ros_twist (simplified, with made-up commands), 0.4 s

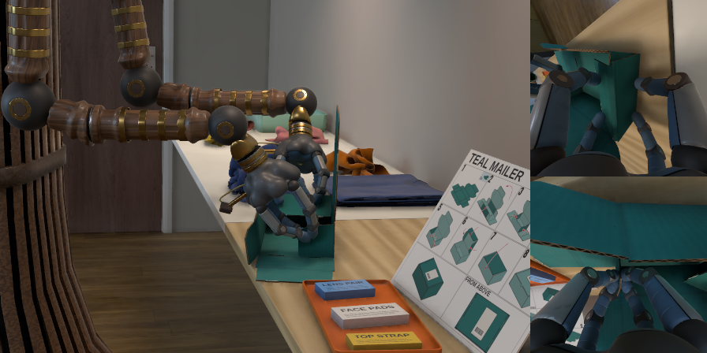R 619 -148 858, 60 12 -79, 47 75 47, 2, tips 0 -10 177, 12 2 178, 1 12 178, -11 0 177. L 581 81 861, 7 -61 -79, -72 52 -46, 85, tips 0 52 178, 59 4 178, 0 -52 178, -52 0 179. Base. Camera 738 -1822 1323, -12 97 -20, 99 13 3

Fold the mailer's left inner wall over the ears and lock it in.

right_twist: {linear: {x: 0.000, y: 0.000, z: 0.000}, angular: {x: 0.00, y: 0.00, z: 0.00}}
right_gripper: {position: 0.000}
right_thumb: {thumb_x: 0.000, thumb_y: 0.000, thumb_z: 0.000}
right_index: {index_x: 0.000, index_y: 0.000, index_z: 0.000}
right_middle: {middle_x: 0.000, middle_y: 0.000, middle_z: 0.000}
right_ring: {ring_x: 0.000, ring_y: 0.000, ring_z: 0.000}
left_twist: {linear: {x: -0.010, y: 0.056, z: 0.021}, angular: {x: -0.53, y: -0.02, z: -0.01}}
left_gripper: {position: 0.084}
left_thumb: {thumb_x: 0.000, thumb_y: 0.000, thumb_z: 0.000}
left_index: {index_x: -0.012, index_y: -0.009, index_z: 0.000}
left_middle: {middle_x: 0.000, middle_y: 0.000, middle_z: 0.000}
left_ring: {ring_x: 0.000, ring_y: 0.000, ring_z: 0.000}
cmd_vel: {linear: {x: 0.000, y: 0.000}, angular: {z: 0.000}}
